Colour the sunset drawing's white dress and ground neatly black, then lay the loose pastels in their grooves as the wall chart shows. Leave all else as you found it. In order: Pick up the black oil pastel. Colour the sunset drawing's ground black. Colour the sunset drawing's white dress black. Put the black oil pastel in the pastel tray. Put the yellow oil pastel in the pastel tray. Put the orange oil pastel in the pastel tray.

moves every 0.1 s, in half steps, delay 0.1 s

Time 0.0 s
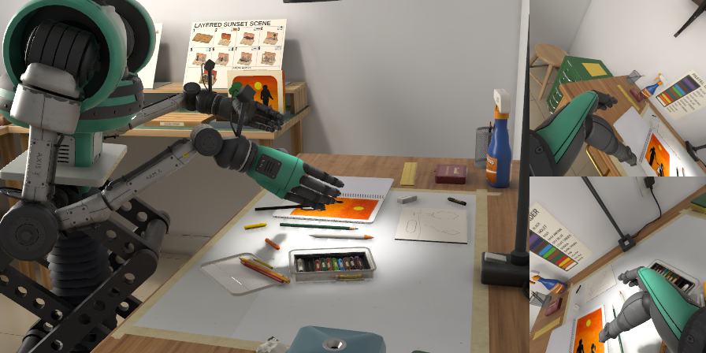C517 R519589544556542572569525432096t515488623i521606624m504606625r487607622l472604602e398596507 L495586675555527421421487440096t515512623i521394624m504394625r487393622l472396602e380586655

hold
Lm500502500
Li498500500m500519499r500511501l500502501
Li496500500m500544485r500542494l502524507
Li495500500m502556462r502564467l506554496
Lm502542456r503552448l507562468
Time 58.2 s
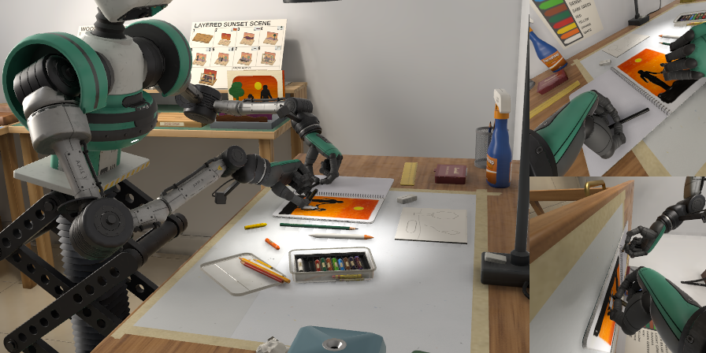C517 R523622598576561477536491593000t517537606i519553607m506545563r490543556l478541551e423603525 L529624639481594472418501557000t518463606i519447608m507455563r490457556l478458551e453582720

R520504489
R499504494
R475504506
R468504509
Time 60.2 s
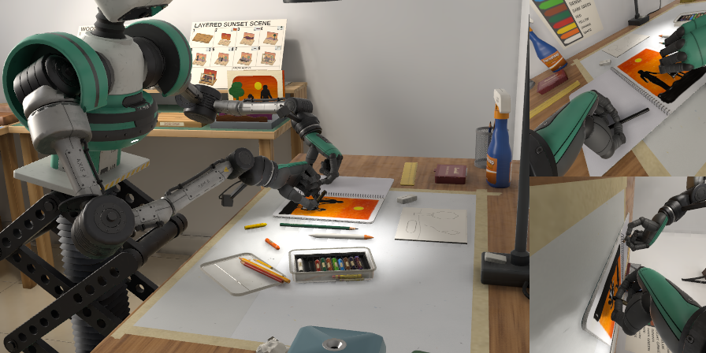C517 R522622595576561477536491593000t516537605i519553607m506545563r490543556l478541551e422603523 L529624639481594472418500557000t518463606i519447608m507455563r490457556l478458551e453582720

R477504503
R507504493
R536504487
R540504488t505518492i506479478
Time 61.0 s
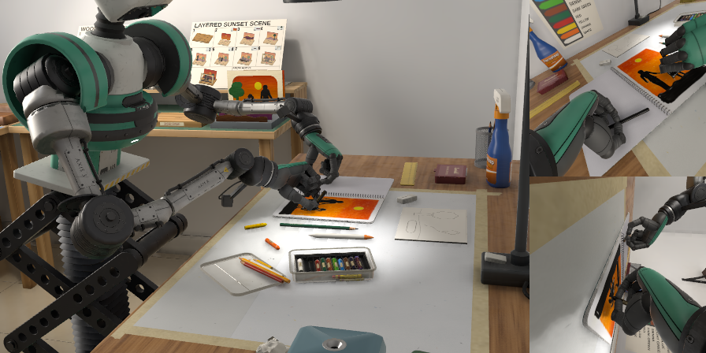C517 R524622594576561477536491593000t516537605i519553607m506545563r490543556l478541551e422602522 L529624639481594472418500557000t518463606i519447608m507455563r490457556l478458551e453582720

R473504508
R481504505
hold
hold
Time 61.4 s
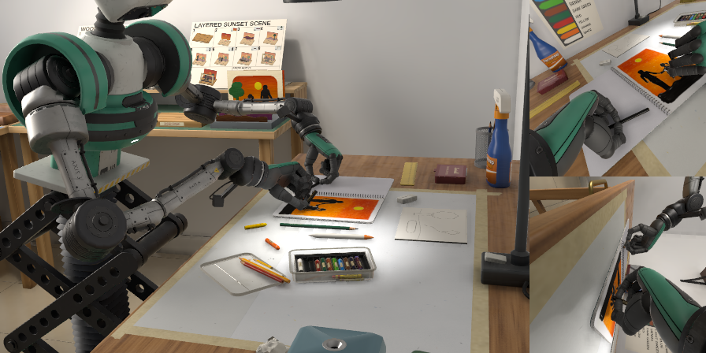C517 R520622594576561477536491593000t516537605i519553607m506545563r490543556l478541551e420603522 L529624639481594472418500557000t518463606i519447608m507455563r490457556l478458551e453582720

hold
R499504504
hold
R502504502
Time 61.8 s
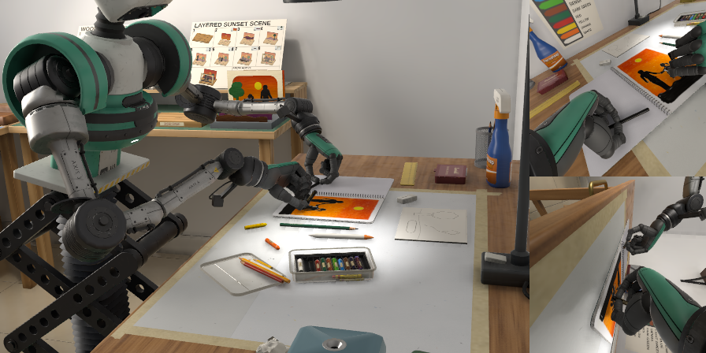C517 R520622595576561477536491593000t516537605i519553607m506545563r490543556l478541551e420603522 L529624639481594472418500557000t518463606i519447608m507455563r490457556l478458551e453582720

R504504499
R509504497
R516504498
R520504499
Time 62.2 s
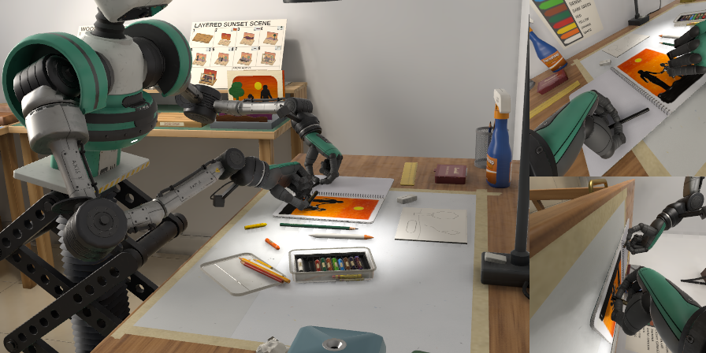C517 R522622594576561477536491593000t516537605i519553607m506545563r490543556l478541551e421603522 L529624639481594472418501557000t518463606i519447608m507455563r490457556l478458551e453582720

R521504497
R519504495t506518493
R513504492
R509504493
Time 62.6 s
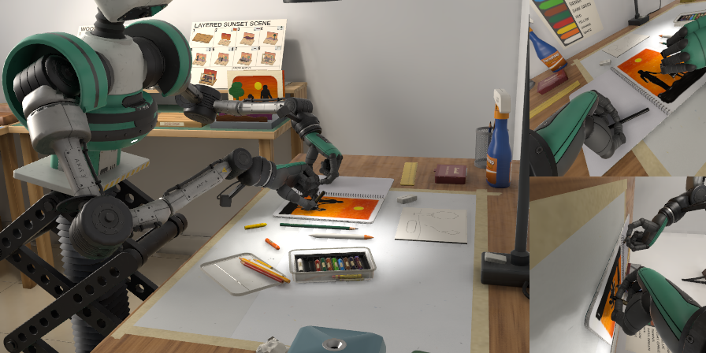C517 R525622594576561477536491593000t516537605i519553607m506545563r490543556l478541551e423602522 L529624639481594472418501557000t518463606i519447608m507455563r490457556l478458551e453582720

R509504497
R508504503
R507504509
R507504509
